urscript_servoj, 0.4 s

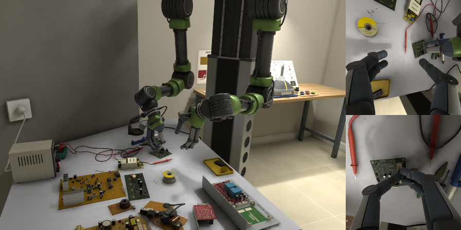R joints -8 -18 110 39 -83 101, 346 -111 24, 1 0 -100, -8 -100 0, 0, tips 0 -12 142, 12 2 144, -12 2 144. L joints 1 -12 113 67 -105 76, 379 61 127, 12 -47 -88, -42 -82 38, 67, tips 0 43 146, 12 -42 147, -12 -41 147. Torso joints 649. Base. Camera 1146 644 543, -73 -60 -31, -64 77 2
servoj([-0.1469, -0.3187, 1.9250, 0.6853, -1.4504, 1.7616]) # right
rq_move(255) # right
set_thumb([0.000, -0.012, 0.142]) # right
set_index([0.012, 0.002, 0.144]) # right
set_middle([-0.012, 0.002, 0.144]) # right
servoj([0.0104, -0.2122, 1.9779, 1.1630, -1.8392, 1.3245]) # left
rq_move(119) # left
set_thumb([0.000, 0.043, 0.146]) # left
set_index([0.012, -0.042, 0.147]) # left
set_middle([-0.012, -0.041, 0.147]) # left
set_torso([0.649])
set_base([0.000, 0.000, 0.0000])

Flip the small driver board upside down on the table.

servoj([-0.1455, -0.3208, 1.9542, 0.6825, -1.4733, 1.7784]) # right
set_thumb([0.000, 0.000, 0.138]) # right
set_index([0.012, -0.007, 0.140]) # right
set_middle([-0.012, -0.007, 0.140]) # right
servoj([0.0105, -0.2126, 1.9792, 1.1633, -1.8397, 1.3254]) # left
rq_move(118) # left
